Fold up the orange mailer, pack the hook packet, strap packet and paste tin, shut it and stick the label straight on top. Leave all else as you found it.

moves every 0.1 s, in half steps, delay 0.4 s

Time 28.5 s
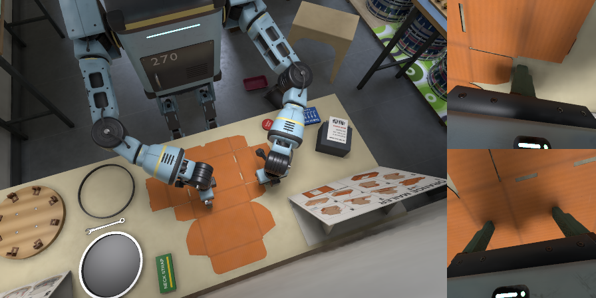C566 R479764319500600501469499595110e409685342 L541763328501600501595499531000e560691400

L491498491
L488498492
hold
hold
L493490492
L495480493
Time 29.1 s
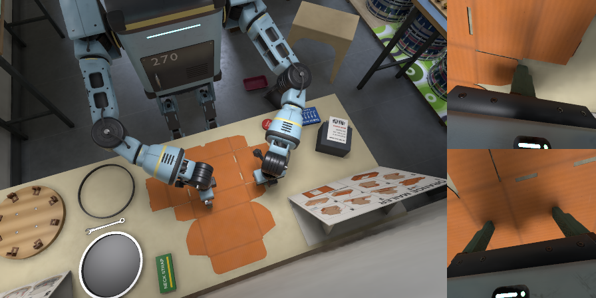C566 R479764319500600501469499595110e409685342 L539763328501600501595499531000e559691399

L490468493
L487462491
L479458489
L473456487
L463460484
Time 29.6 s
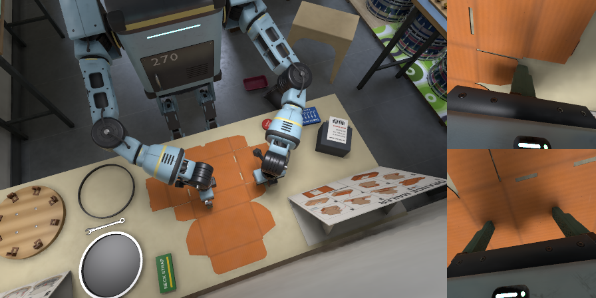C566 R479764319500600501469499595110e409685342 L539761328501600501595499531000e560690399

L455468482e485482481
L448478479e478486478
L446490478e471494477
L454500481
L459506484499500502500
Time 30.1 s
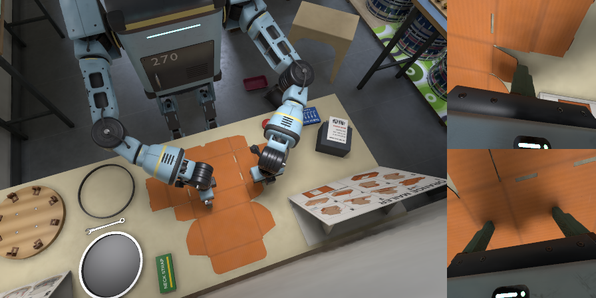C566 R479764319500600501469499595110e409685342 L533750326501600501595499531000e559685396

R500528500 L461518485497500510500
L462526483495500520500
L465536485493500523500
L470542487492500525500
L479548489491500522500
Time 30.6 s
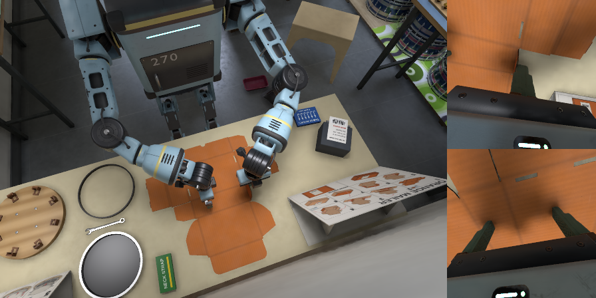C566 R479764319500600501469499595110e409685342 L520749322499600500595501531000e551686391

L487546491493500519500
L494534495496500512500
L501514498498502504500
L514478503498516499500
L530452511498532495500
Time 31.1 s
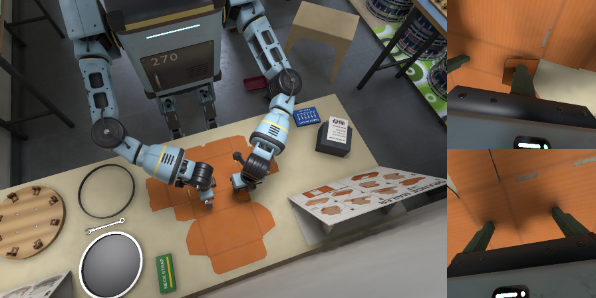C566 R479764319500600501469499595110e409685342 L512759319479598493593522530000e550694394

L554450531497544492500e555466521
Re501506503 L563466558496552491500
L546484581496558489500
L515496595496560489500
L478504597498558490500
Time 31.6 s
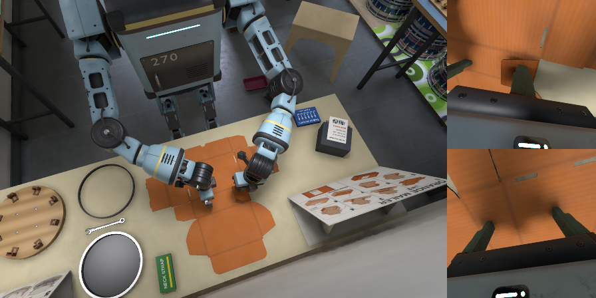C566 R479764319500600501469499595110e409685342 L516754321477597494596524514000e556691397

L455508594497554492500
L443508592497552492500
L441508591497552492500e510502512
L436510584498552490500e498502499
L428514576498552490500
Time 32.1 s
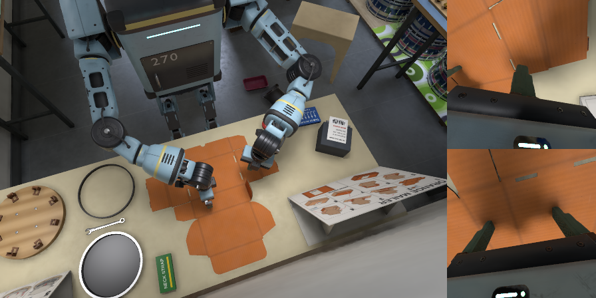C566 R479764319500600501469499595110e409684342 L520751344485599500592514463000e570690409

L417518563497552492500
L411522556497552492500
L413522548497550492500
L420524543497546492500
L446532527497530496500
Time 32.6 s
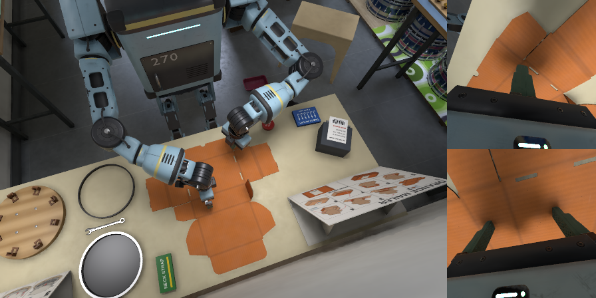C566 R479764319500600501469499595110e409684342 L502753367494600501565505424000e568692408

L475538510498514499500
L495532497500504500500
L502518492
L506508483502500501500
L509504478
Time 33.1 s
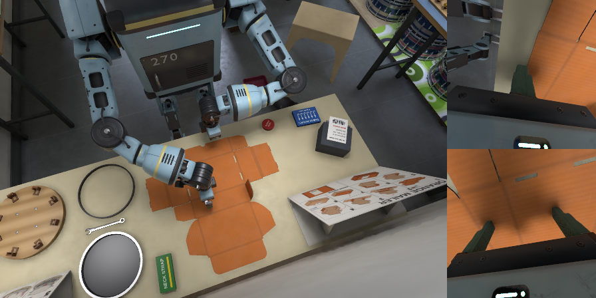C566 R479764319500600501469499595110e409684342 L483760378500600499532500405000e556698401

L507502481
L504502487
hold
hold
L504498487
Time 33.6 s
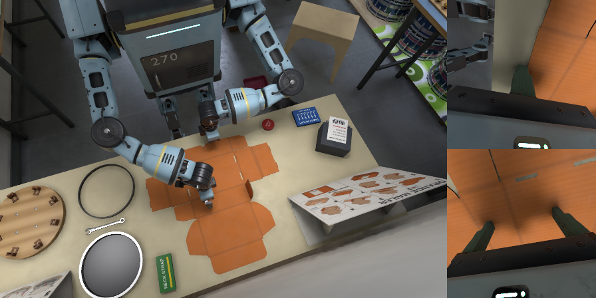C566 R479764319500600501469499595110e409684342 L483763376500600501531501405000e555699401

L504494487
L504486487
L504480487
L505472485
L505466480e505476489
L508460475e504470487
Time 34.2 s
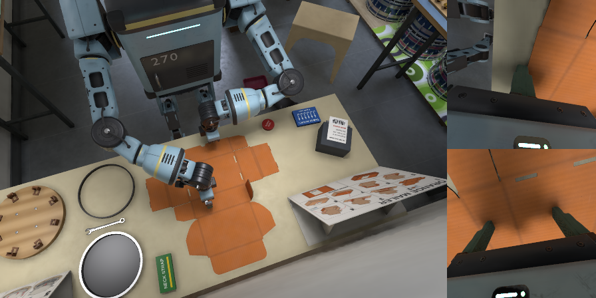C566 R479764319500600501469499595110e409684342 L483762376500600501531501405000e555698401

L509454469
L511458461
L514464453
L517474444
L520486438
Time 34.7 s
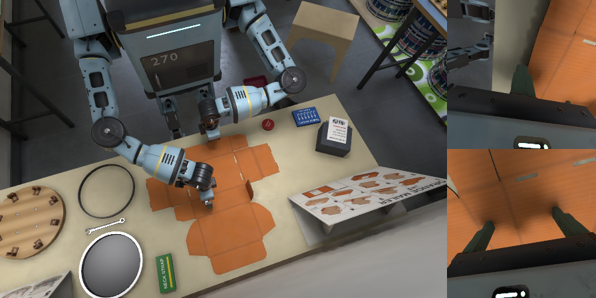C566 R479764318500600501469499595110e409684342 L484754374500600501531501405000e557692398

L519502440
L517518444494500499500
L517536448479498494500
L518536451462498487500
L515536461453500486500
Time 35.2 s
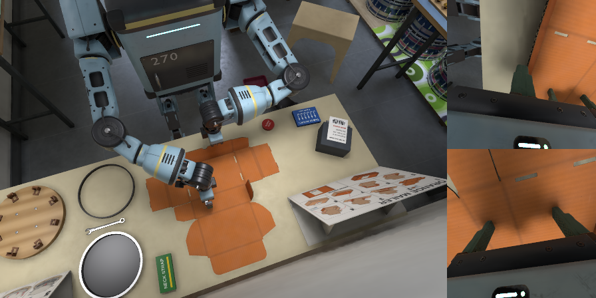C566 R479764318500600501469499595110e410684342 L488746363500600501531501405000e556687396

L511536470453500486500
L509534478455500487500
L507532481460500487500
L504522488477500493500
L504514497
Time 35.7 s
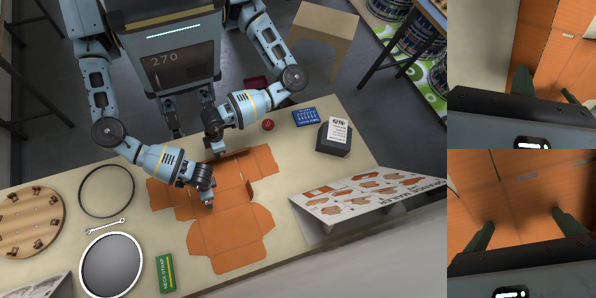C566 R479764318500600501469499595110e409684342 L491753351509596474529472408000e556691397

L503498517513500504500e510488498
L501482543527500509500
L504476569531498509500
L510480588527498509500
L525496589517500506500
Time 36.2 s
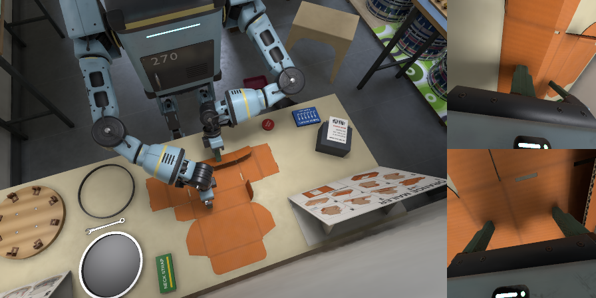C566 R479764318500600501469499595110e409684342 L492756350515587452526450418000e556693398

L546512579510500503500
L567524563504500500500
L578532541498500499500e562490569
L573534519
L559530503
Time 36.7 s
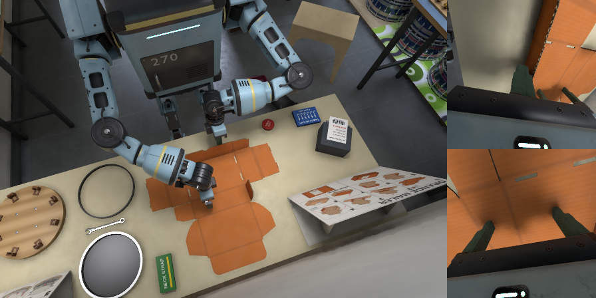C566 R479764318500600501469499595110e409684341 L495752370509595471529469409000e566692406

L536520496
hold
hold
hold
hold
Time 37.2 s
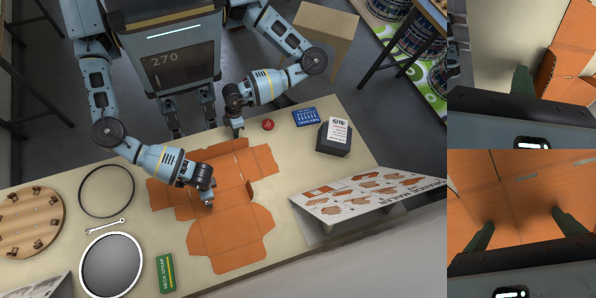C566 R479764318500600501469499595110e409684342 L512759378510595471529469410000e577689420

hold
L502502496
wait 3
L514504480
L527506464
L532504454504500502500
L529500452508500502500
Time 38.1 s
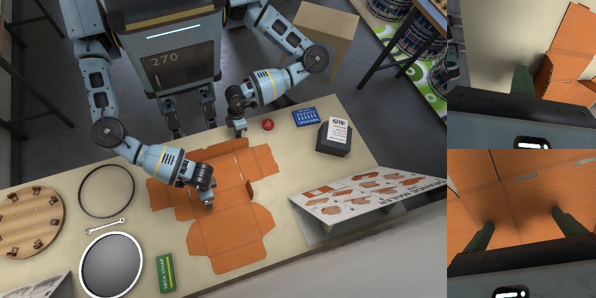C566 R479764318500600501469499595110e409684342 L513760377509595471529469410000e577689420

L521492445512500504500
L509488442515500505500
L490486435517500506500
L472488435518500504500
L456496445512500504500e453496438
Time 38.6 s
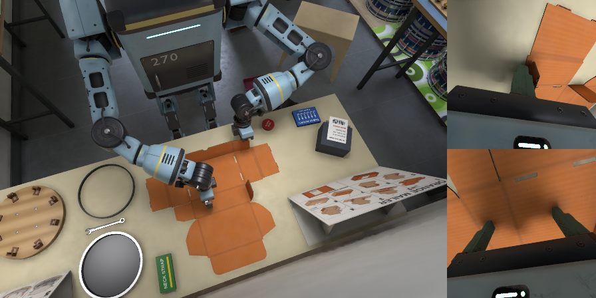C566 R479764318500600501469499595110e409684342 L519760366508597476530474408000e578686418

L445508459
L441516479
L439518496
L445518511
L454516520
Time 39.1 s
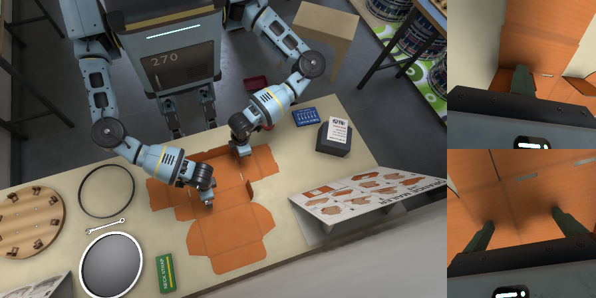C566 R479764318500600501469499595110e409684341 L511758352504599487531486406000e568684404

L469512522
L485504513502500501500
L513492493510500503500
L539484475517498506500
L561482472519486507500
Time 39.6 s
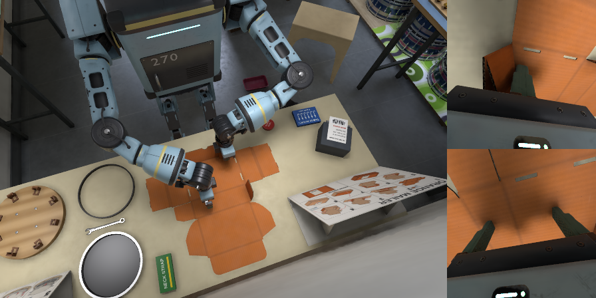C566 R479764318500600501469499595110e409684341 L498762355505599487531486406000e560689399

L565484481514470507500
L569488492509454504500
L570492499504442502500e536490531
L570494504500438500500e537490534
L569496505500438500500e535494538
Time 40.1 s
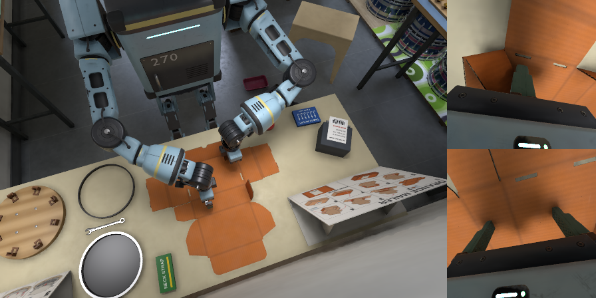C566 R479764318500600501469499595110e409684341 L508758351501600499541499409000e564686401

L568500507500438500500e532498538
L567502509500436500500e531498540
L568504512500436500500e529500539
L568506512502436501500e527500540
L569508510501438503500e525498539
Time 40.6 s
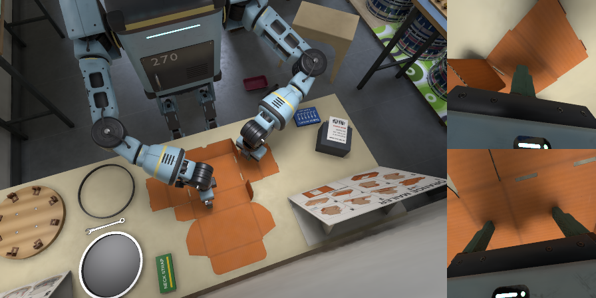C566 R479764318500600501469499595110e409684342 L526756352500600500584500445000e573684411

L568508512500438500500
L567508513500438500500
L560510510500440500500
L540524504500460500500
L518536500500484500500
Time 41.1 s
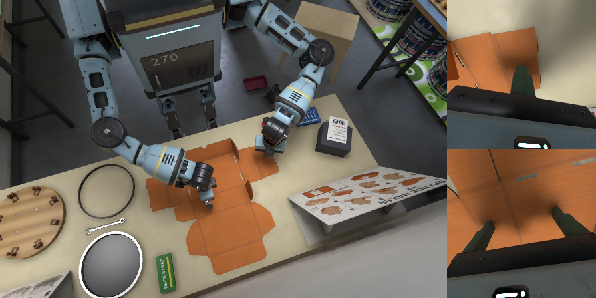C566 R479764318500600501469499595110e409684342 L544757356500600500600500502000e580684421

L503532499
L497518496
L488506492
L484504492
L487502494
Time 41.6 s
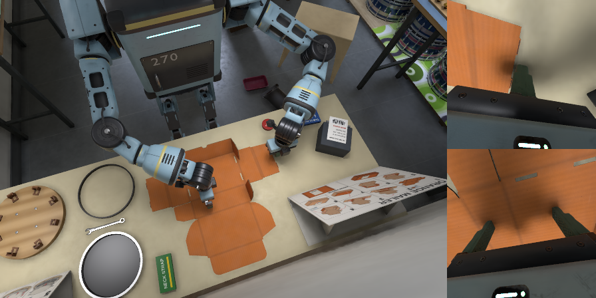C566 R479764318500600501469499595110e409684342 L553763358500600500595500531000e582686426

hold
hold
L491494496
L489482495
L485470495
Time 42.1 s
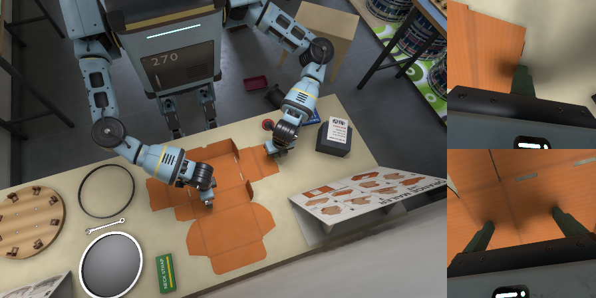C566 R479764318500600501469499595110e409684342 L551763358501600500595499532000e581687424

L481462493
L473458491
L468456488e500480487
L460460487
L453466483
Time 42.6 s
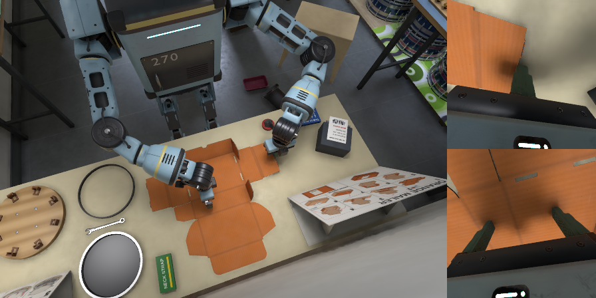C566 R479764318500600501469499595110e409684342 L550757357502600500595498532000e582685424

L446478482
L443488480
L446502482
L453514483500502504500
L456526485497500510500
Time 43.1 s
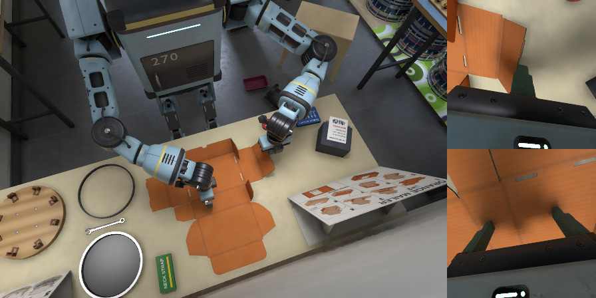C566 R479764318500600501469499595110e409684342 L541747354501600500595499532000e580681419

L459538484496500518500
L462538483493502523500
L465540485492502525500
L472548488493500523500
L481550493495500520500e497524514
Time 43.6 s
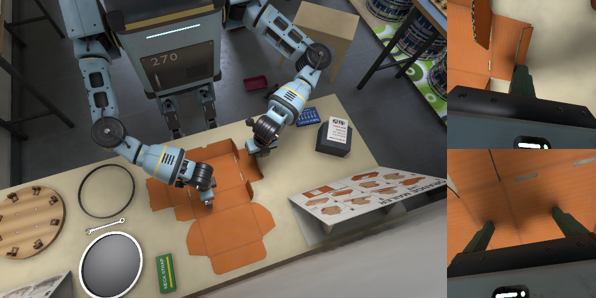C566 R479764318500600501469499595110e409684342 L528749350494600498595507531000e575685414

L491538496496500512500
L501516498
L517486502501500494500
L534464508505500485500
L557452515508500479500
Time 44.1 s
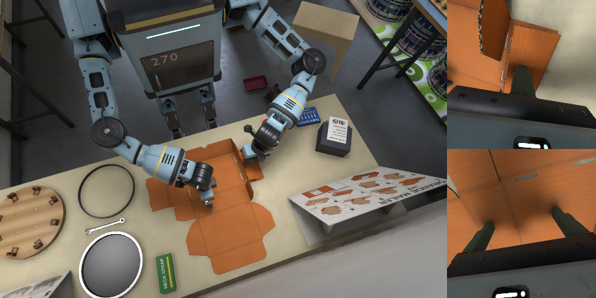C566 R479764318500600501469499595110e409684342 L521760348476597492592526530000e574692417

L572454521508500475500
L580476522508500475500
L572504521509500478500
L532536507507500486500
L490554493e482518482
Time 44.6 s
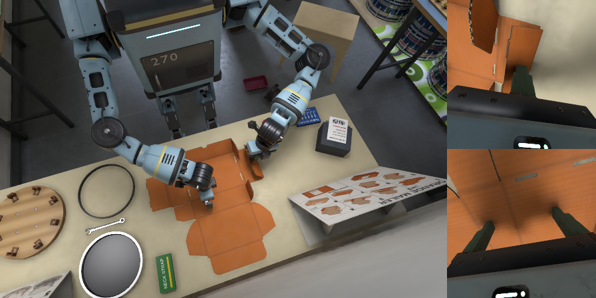C566 R479764318500600501469499595110e409684342 L532751351489599496595512531000e578686418

L474558489e479522479
L479548489
L485532495
L489516495
L486508493
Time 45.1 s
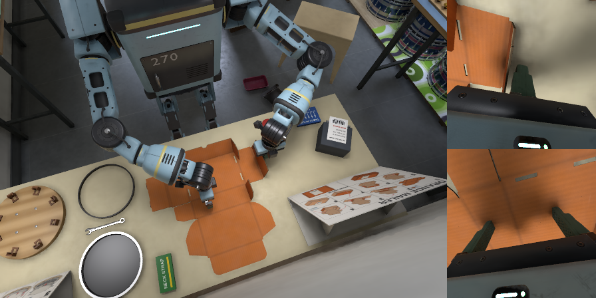C566 R479764318500600501469499595110e409684342 L538759353500600500595500531000e577687417

L481506493
L486504493
hold
L493502496499500502500
hold
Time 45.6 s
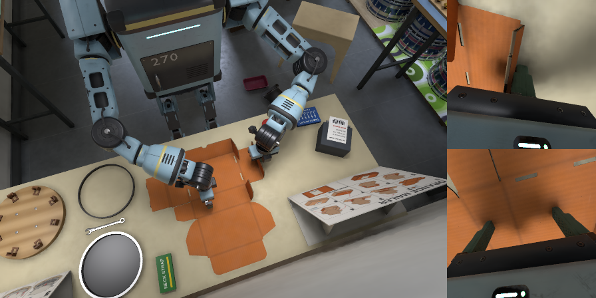C566 R479764318500600501469499595110e409684342 L534763352500600500595500531000e574690415

hold
L491494496
L489482495
L487470494
L483462494
L478458491
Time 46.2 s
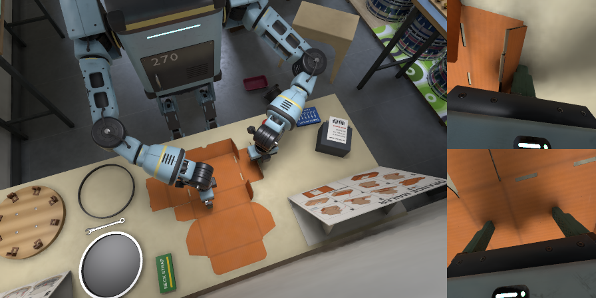C566 R479764318500600501469499595110e409684341 L534763352501600500595499531000e574690414

L470458489
L464462487
L462470486
L468484488
L481496493
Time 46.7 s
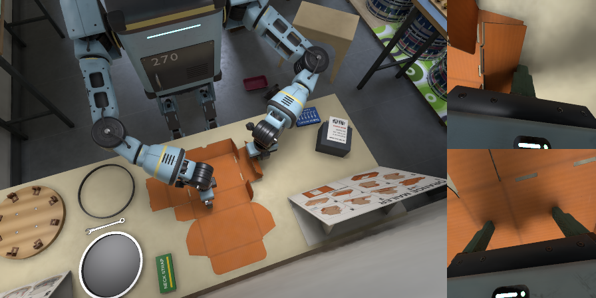C566 R479764318500600501469499595110e409684341 L531753351501600500595499531000e574686413

L508496502
L530486508e523482521
L540460509
L532438507
L514438503
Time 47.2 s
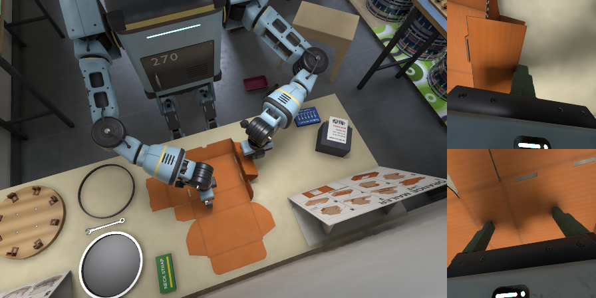C566 R479764318500600501469499595110e409684342 L527747350501600500595499531000e573685411

L499448497
L496470494
hold
L501502498
hold
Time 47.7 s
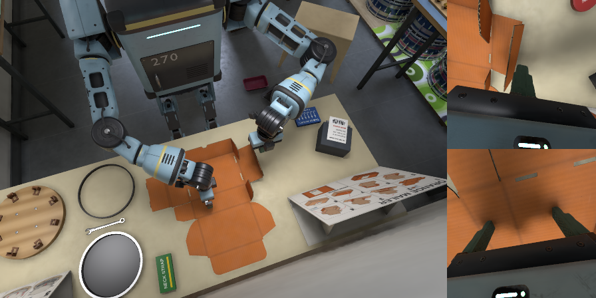C566 R479764318500600501469499595110e409684342 L533733352500600499595500531000e578677414

L497502496500504500540
L479504489500526500540
R498522504498500499460 L457504483500548500540
R496496509498500499460 L445504479501560498540
R488464519498500499460 L444504479501564498540
R500502496500500500511 L520500505499478502540
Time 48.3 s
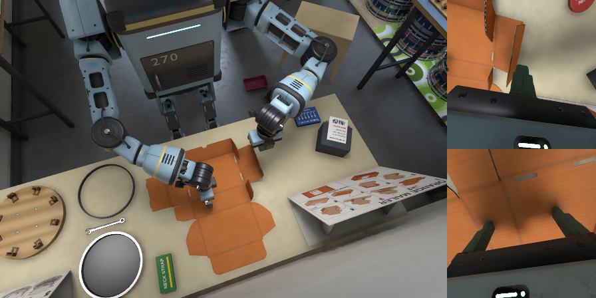C566 R479764318500600501469499595110e409684341 L532732351500600500596500528013e577677412

L545500513499450502536
hold
R502502501
hold
R496496503 L488504496502512501500
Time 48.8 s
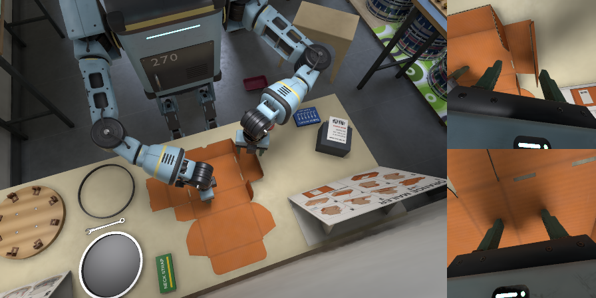C566 R478764318500600501469499595080e409684341 L527732350500600500600500510085e576678410

R498482504 L469506491502536501500
R496464509500500500460 L450506484501554498500
R487450518500500500460 L440506481501562498500e465494458
R472446533500500500460 L439508483500564500500
R456448552498500499460 L441510484500566500500
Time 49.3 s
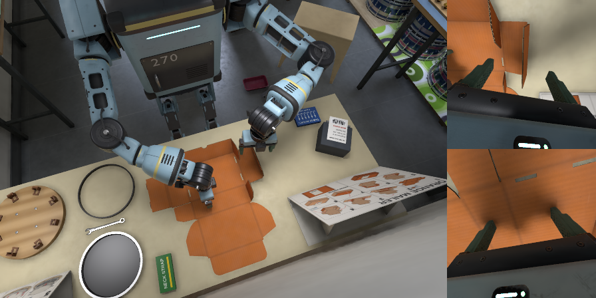C566 R479762318500600501469499595104e408683341 L526732349500600500600501504100e574678408

R445452566498500499460 L445516486501566498500
R436456569498500499460e426472492 L447524485501564498500
R436462571497500501460 L451532487500564500500
R433466572497500501469 L454540488500564500500
R431478571497500501500 L460550491500560500500
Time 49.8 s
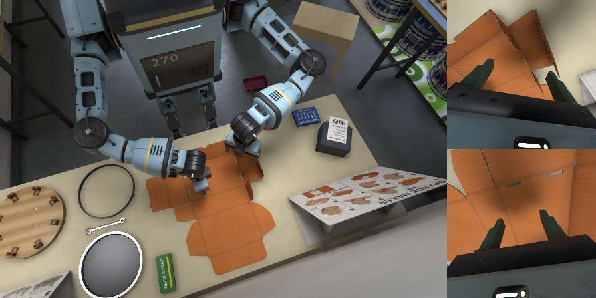C566 R472748327501600498469502595052e394676337 L510734344500600500585500448100e564677397

R427496571498500499500 L465560494500552500500
R423514569498500499500 L475572496500538500500e471526490
R424524567497500501500 L486584497500518500500
R439544550490500497500 L496580498
R464574518479500494500 L500562500500500500500
